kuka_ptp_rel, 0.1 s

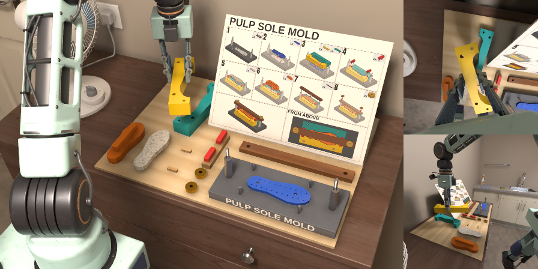R joints -22 37 -22 82 16 63 -26, 590 73 167, 0 1 -100, 38 -93 -1, 32. Torso joints 412. Base. Camera -317 -475 896, 65 36 -67, 42 -90 -8

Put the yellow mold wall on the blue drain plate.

PTP_REL {A1 1.53, A2 -2.83, A3 0.34, A4 2.44, A5 -1.16, A6 0.16, A7 -4.96}
GRIP(23.2)
